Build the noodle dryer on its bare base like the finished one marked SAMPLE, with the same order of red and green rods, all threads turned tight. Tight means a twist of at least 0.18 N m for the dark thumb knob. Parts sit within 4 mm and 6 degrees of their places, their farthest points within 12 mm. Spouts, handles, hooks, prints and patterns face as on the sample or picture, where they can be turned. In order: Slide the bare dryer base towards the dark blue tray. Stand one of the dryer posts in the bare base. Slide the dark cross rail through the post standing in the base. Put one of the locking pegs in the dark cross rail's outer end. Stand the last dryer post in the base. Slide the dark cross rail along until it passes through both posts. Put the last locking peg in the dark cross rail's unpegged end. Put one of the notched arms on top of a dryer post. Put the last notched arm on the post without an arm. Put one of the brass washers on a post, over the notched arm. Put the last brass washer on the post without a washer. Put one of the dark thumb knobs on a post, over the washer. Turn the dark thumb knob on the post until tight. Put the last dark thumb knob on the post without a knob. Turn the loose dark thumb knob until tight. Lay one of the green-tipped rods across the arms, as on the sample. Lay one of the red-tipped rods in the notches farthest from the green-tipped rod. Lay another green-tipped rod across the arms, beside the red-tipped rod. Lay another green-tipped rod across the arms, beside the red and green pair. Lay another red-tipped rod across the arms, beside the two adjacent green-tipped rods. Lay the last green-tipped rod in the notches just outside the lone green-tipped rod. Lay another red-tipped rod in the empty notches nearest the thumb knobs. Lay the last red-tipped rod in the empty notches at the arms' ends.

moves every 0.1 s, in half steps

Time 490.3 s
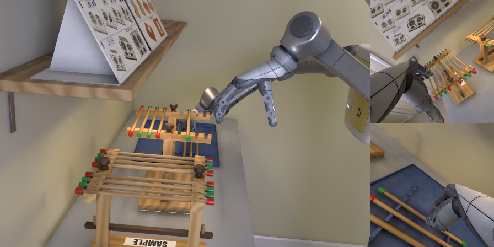C518 R511677728499600500400499504004t516536634i517565636m507547580r489543571e616586732 L539575491500600500600500493103t509510633i525388635m506387635r489387631e626566438

R505514504501500498500
R505528506
R505532504e484516488
R504526501
R503514500
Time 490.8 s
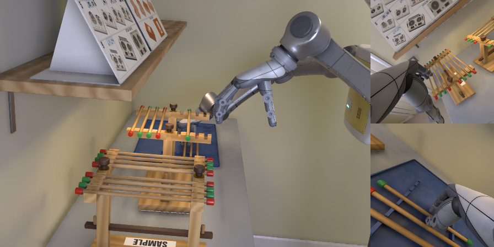C518 R512684729500600500400500504004t516536634i517565636m507547580r489543571e614588730 L539575491500600500600500493103t509510633i525388635m506387635r489387631e626566438

R503504500
hold
hold
Rt500502500i500497500
Rt501505500i501493500
Rt501505500
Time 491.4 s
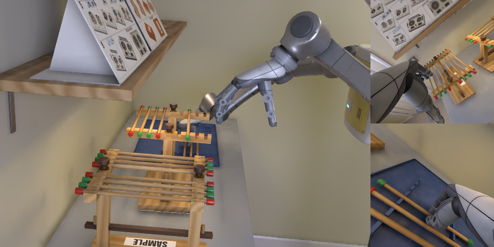C518 R512684729500600500400500504000t517538635i517562637m507547580r489543571e614589730 L539575491500600500600500493103t509510633i525388635m506387635r489387631e626566438

Rt501505500
Rt500503499i501494498
Rt500506498i501491497m500500497r500500497
hold
Rm500500496r500500497
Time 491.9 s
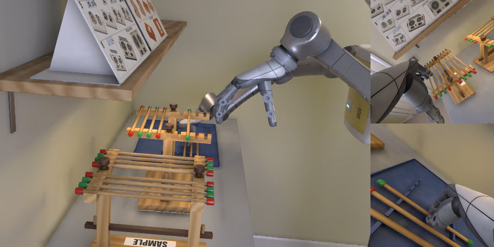C518 R511684729500600500400500504000t517539635i517561636m507547577r489543568e614589730 L539575491500600500600500493103t509510633i525388635m506387635r489387631e626566438

Rt500506498m500500497r500500497
Rt500506498m500500497r500500497
Rt500505498m500500497r500501497
R503496500
R503478500
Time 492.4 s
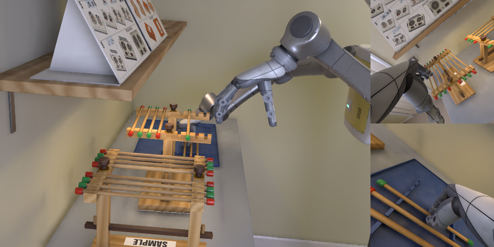C518 R511683729500600500400500504000t517539634i517561636m507547573r489544564e614589730 L539575491500600500600500493103t509510633i525388635m506387635r489387631e626566438

R502454497
R499428492498500499500
R495412484
R488398476498500496500
R484394468499500494500
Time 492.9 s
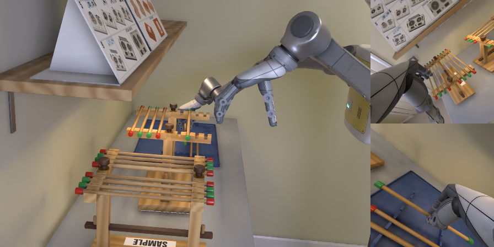C518 R509662726501600500400501504000t517538634i517560636m507547573r489544564e615577734 L539575491500600500600500493103t509510633i525388635m506387635r489387631e626566438

R483390463
R485392459500500497500e488442499
R490394453e487446498
R492398447e491454498
R493402438498500503500e492464497
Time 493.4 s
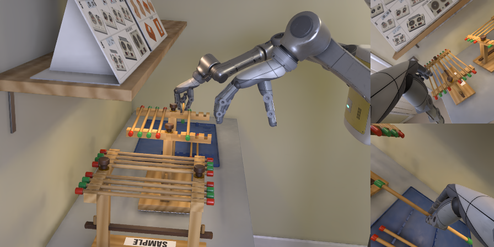C518 R506635713502600499400502504000t517538634i517560636m507547573r489544564e614562734 L539575491500600500600500493103t509510633i525388635m506387635r489387631e626566438

R497406433499502504500e494464495
R499412427498502506500
R501420421498502506500
R502424412497502508500
R510440405497500508500
